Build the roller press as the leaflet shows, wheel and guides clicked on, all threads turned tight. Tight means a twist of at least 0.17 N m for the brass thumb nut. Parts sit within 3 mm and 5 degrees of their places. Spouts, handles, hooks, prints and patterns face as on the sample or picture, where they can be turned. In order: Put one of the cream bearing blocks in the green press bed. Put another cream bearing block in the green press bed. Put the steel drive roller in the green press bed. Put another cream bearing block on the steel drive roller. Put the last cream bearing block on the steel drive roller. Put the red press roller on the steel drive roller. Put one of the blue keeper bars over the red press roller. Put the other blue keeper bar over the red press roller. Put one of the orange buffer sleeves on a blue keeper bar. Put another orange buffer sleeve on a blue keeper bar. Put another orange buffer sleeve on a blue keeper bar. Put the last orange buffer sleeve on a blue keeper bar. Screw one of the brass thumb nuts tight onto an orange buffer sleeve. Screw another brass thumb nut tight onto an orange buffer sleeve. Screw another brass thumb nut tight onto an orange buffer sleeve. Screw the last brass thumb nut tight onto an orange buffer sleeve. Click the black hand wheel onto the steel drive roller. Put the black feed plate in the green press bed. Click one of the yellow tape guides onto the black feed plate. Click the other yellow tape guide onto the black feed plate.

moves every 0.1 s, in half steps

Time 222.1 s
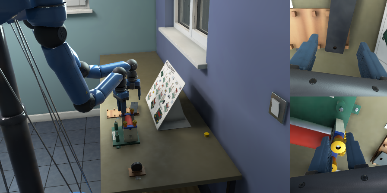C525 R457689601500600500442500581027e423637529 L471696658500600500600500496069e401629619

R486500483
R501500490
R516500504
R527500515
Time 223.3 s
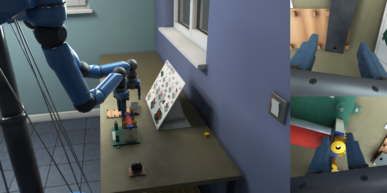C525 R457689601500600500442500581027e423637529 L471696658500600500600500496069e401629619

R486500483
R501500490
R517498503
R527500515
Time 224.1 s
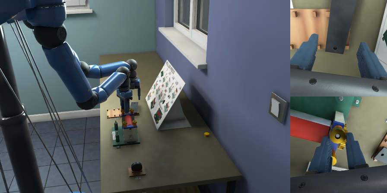C525 R462689604499600500442500581027e426636533 L471696658500600500600500496069e401629619

R504498499
hold
hold
R499498501
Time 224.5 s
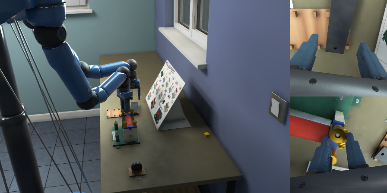C525 R462689604500600500442500581027e426636533 L471696658500600500600500496069e401629619

R493498504
R483500497
R473500485
R467500479
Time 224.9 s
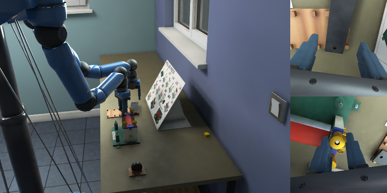C525 R458689602500600500442500581027e424636531 L471696658500600500600500496069e401629619

R470500479
R484500482
R500500489
R517500503
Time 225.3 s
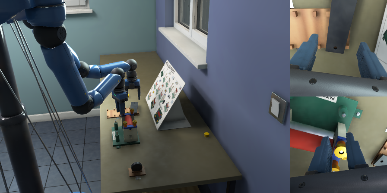C525 R456689599500600500442500581027e422638527 L471696658500600500600500496069e401629619

R527500515
R535500521
R531500520
R509500506
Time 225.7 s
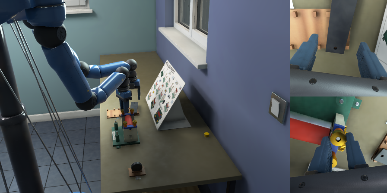C525 R461689603499600500442500581027e425636532 L471696658500600500600500496069e401629619

R486500492
R483500489
hold
hold
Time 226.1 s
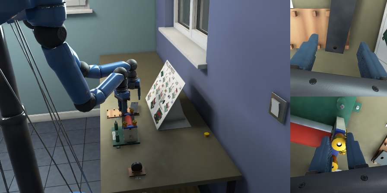C525 R459689601500600500442500581027e424637530 L471696658500600500600500496069e401629619

hold
R500500500500522500500
R500500500500540500491
R500498500500528500500
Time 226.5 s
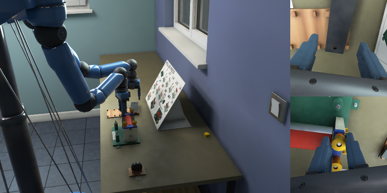C525 R459690602500600500457500590025e424637530 L471696658500600500600500496069e401629619

R499498501
hold
R500498500500502500500
R500498500500516500493
R500498500500534500504
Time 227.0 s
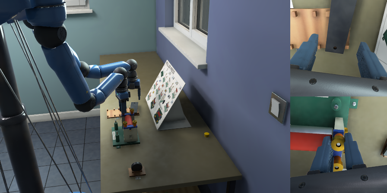C525 R459690602500600500463500593023e424637530 L471696658500600500600500496069e401629619

R500498500500556500500
R500498500500570500500
R500498500500566500500
R500498500500558500500
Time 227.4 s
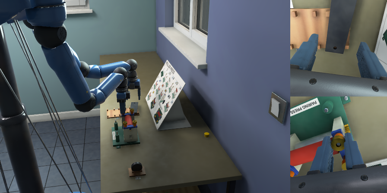C525 R459690602500600500507500600023e424637530 L471696658500600500600500496069e401629619

R500498500500548500500
R500498500500538500500
R500498500500524500500
hold
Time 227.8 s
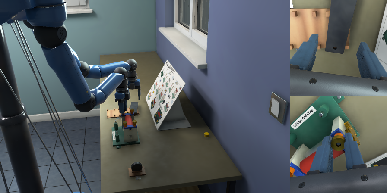C525 R459690601500600500532500595024e424637530 L471696658500600500600500496069e401629619

hold
R499498501500502500510 L500514500
R499498501500502500509 L500530500
L500542500
